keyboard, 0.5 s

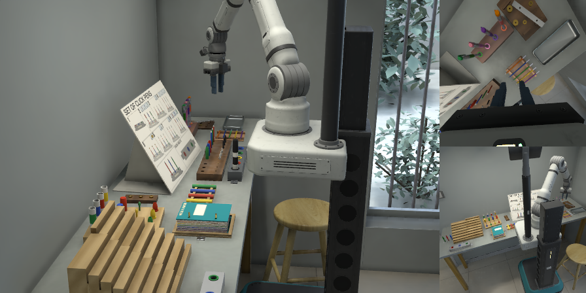R -12 547 2344, 0 100 0, 70 0 71, 28. Base. Camera 1531, 0 32 95, 100 0 0

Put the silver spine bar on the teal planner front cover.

> a20 f13 w76 q21
